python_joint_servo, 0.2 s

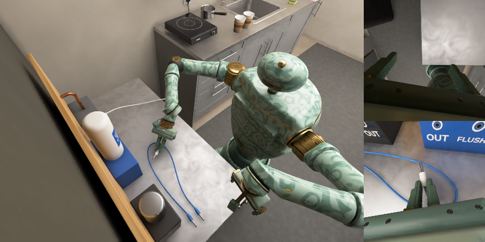R joints 104 46 -97 111 -135 53 28, 608 -108 50, 56 43 -71, 61 -80 0, 11. L joints 159 51 -127 112 164 -111 86, 429 267 196, -12 0 -99, 0 -100 0, 110. Torso joints 210. Base. Camera 715 324 869, -28 -53 -80, -89 45 2
right.servo_j([1.818, 0.802, -1.698, 1.945, -2.357, 0.923, 0.481])
right.gripper.move(0.011)
left.servo_j([2.778, 0.891, -2.224, 1.960, 2.858, -1.946, 1.494])
left.gripper.move(0.110)
torso.move(0.210)
base.move(0.000, 0.000, 0.000)

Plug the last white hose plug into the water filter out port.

right.servo_j([1.872, 0.766, -1.697, 1.952, -2.417, 1.041, 0.589])
right.gripper.move(0.000)
left.servo_j([2.772, 0.892, -2.224, 1.961, 2.852, -1.942, 1.493])
torso.move(0.211)
